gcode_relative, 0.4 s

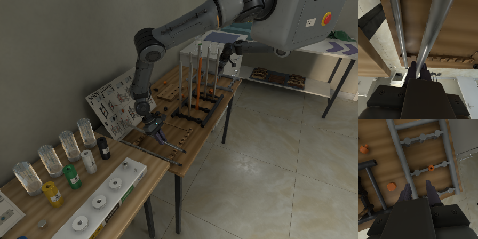R 596 -217 138, 36 -5 -93, 38 -90 19, 40. L 205 487 90, -39 -28 -88, 43 -90 9, 15. Base. Camera -514 846 862, 66 -42 -62, -54 -84 0

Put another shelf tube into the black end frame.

T2 G91 G1 X10.1 Y-65.0 Z52.4 A-9.9 B-22.3 C-14.7 S0.0
